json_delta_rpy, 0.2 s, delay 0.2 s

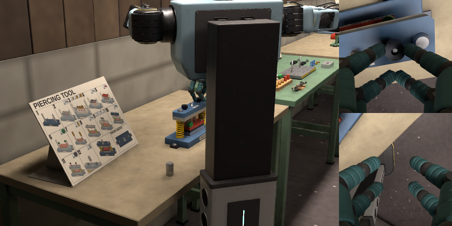R 363 -241 298, 0 0 -100, -1 -100 0, 34, tips 19 -25 131, 19 25 131, -19 25 131, -19 -25 131. L 424 -62 158, 0 1 -100, 50 -86 -1, 19, tips 19 16 130, 19 -18 131, -19 -6 127, -19 6 127. Base. Camera -1292 521 665, 92 -24 -30, -25 -97 -1

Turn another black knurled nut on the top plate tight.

{"right": {"grip": 0.31}, "left": {"position": {"x": 1.6, "y": 7.1, "z": -0.8}, "rotation": {"roll": 0.1, "pitch": -0.1, "yaw": -23.4}, "grip": 0.03, "thumb": {"thumb_x": 0.0, "thumb_y": 2.3, "thumb_z": 1.2}, "index": {"index_x": 0.0, "index_y": -2.9, "index_z": 2.0}, "middle": {"middle_x": 0.0, "middle_y": -3.2, "middle_z": 1.3}, "ring": {"ring_x": 0.0, "ring_y": 3.3, "ring_z": 1.3}}}
